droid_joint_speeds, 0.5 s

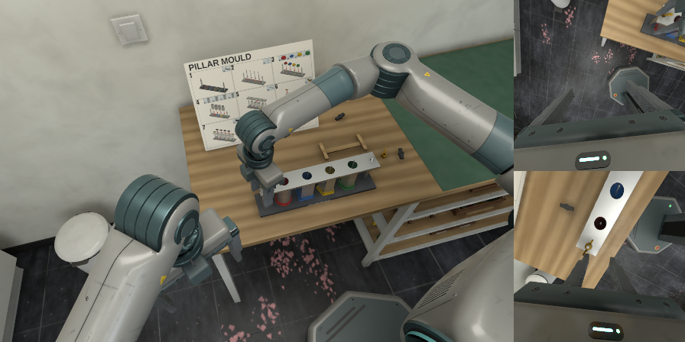R joints 97 2 -93 88 -83 88 -1, 558 114 140, 0 0 -100, -100 6 0, 49. L joints 113 67 -76 126 -60 112 -114, 402 360 330, 0 0 -100, 0 -100 0, 128. Torso joints 698. Base. Camera 206 358 897, 46 -31 -83, -61 -79 -5

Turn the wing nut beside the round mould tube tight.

[0.01, 0.11, 0.01, 0.05, 0.00, 0.03, -0.27, 0.61, 0.00, 0.00, 0.00, 0.00, 0.00, 0.00, 0.00, 0.00, 0.000, 0.000, 0.000, 0.000]
